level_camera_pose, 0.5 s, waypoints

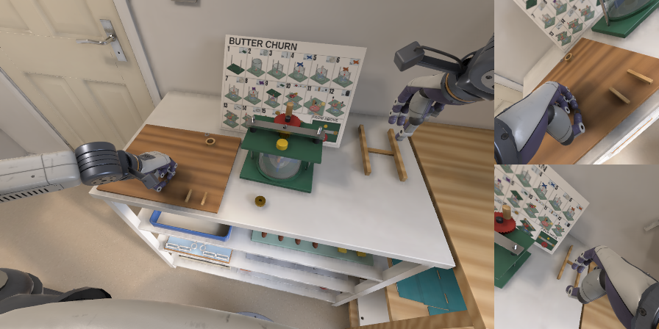R 317 299 348, 0 100 0, 28 0 96, 36, tips 15 22 124, 23 72 126, 6 72 125, -10 41 66, -21 39 59. L -236 526 366, 0 100 1, -41 1 -91, 3, tips 18 -33 106, 19 -59 107, 6 -44 68, -9 -40 61, -20 -39 55. Base. Head 12 51. Camera 532, 0 77 64, 100 0 0
R579575337500600500528500596036t500500500i500500500m500500500r500500500l500500500 L441632341500600501459501409003t500500500i500500500m500500500r500500500l500500500 B500500500 E500500

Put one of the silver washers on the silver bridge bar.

Rr500500499l500500499 L445623343500600500458500409000t501495497i500504498m500500496r499499496l500499497
